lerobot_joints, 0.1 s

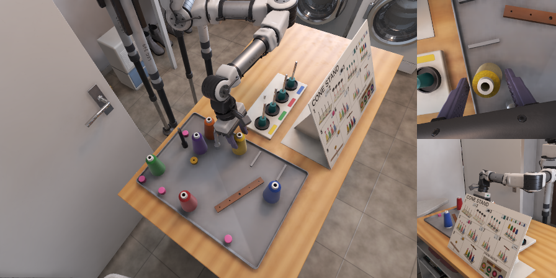R joints -40 96 91 121 106 89 -99, 704 -120 92, 33 11 -94, 31 -95 0, 56. Torso joints 688. Base. Camera 1020 -397 820, -45 23 -86, 60 79 -11
{"j1.pos": -40.3, "j2.pos": 95.6, "j3.pos": 91.0, "j4.pos": 120.7, "j5.pos": 105.5, "j6.pos": 89.2, "j7.pos": -99.2, "grip.pos": 51, "t1.pos": 687.8, "forward.pos": 0.0, "left.pos": 0.0, "turn_left.pos": 0.0}

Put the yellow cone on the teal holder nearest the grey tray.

{"j1.pos": -40.1, "j2.pos": 95.5, "j3.pos": 91.3, "j4.pos": 120.6, "j5.pos": 105.7, "j6.pos": 89.2, "j7.pos": -99.2, "grip.pos": 15, "t1.pos": 687.8, "forward.pos": -0.1, "left.pos": 0.0, "turn_left.pos": 0.0}
